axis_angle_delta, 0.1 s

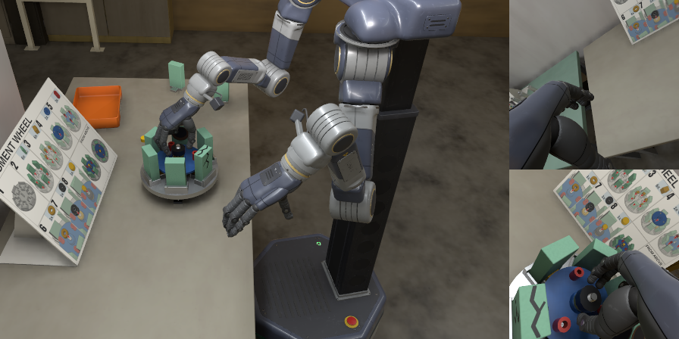R 456 -20 128, -1 1 -100, 99 17 -1, 44, tips 16 17 124, 24 76 125, 7 76 125, -10 40 66, -22 39 60. L 340 420 274, 0 0 -100, -100 0 0, 96, tips 15 12 123, 21 -106 124, 4 -106 125, -13 -107 122, -28 -104 102. Base. Camera 527 1099 987, -19 -74 -64, -98 22 4

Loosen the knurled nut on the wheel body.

right position: 0.0 0.1 -0.1; rotation: -0.02 0.00 -1.00 26.5; gripper: 4.5; thumb: 0.0 0.0 0.0; index: 0.0 0.0 0.0; middle: 0.0 0.0 0.0; ring: 0.0 0.0 0.0; little: 0.0 0.0 0.0
left position: 0.0 0.0 0.0
base: 0.0 0.0 0.0
